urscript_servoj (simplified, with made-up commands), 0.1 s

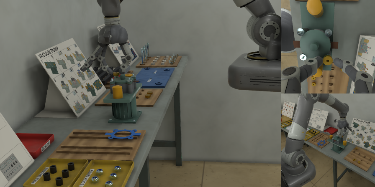R joints -21 28 -8 96 -13 66 -19, 606 139 190, 0 0 -100, 98 20 0, 26, tips 0 -25 176, 30 123 159, 0 24 178, -30 124 157. Torso joints 724. Base. Camera -160 1557 541, 41 -87 -27, -91 -41 -6
servoj([-0.3581, 0.4890, -0.1425, 1.6768, -0.2327, 1.1524, -0.3298])
rq_move(212)
set_thumb([0.000, -0.025, 0.176])
set_index([0.030, 0.123, 0.159])
set_middle([0.000, 0.024, 0.178])
set_ring([-0.030, 0.124, 0.157])
set_torso([0.724])
set_base([0.000, 0.000, 0.0000])

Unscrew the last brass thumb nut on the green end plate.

servoj([-0.4282, 0.4956, -0.2361, 1.6775, -0.1804, 1.1561, 0.0728])
set_thumb([0.000, -0.026, 0.176])
set_index([0.030, 0.124, 0.157])
set_ring([-0.030, 0.125, 0.157])
set_base([0.000, 0.000, -0.0001])
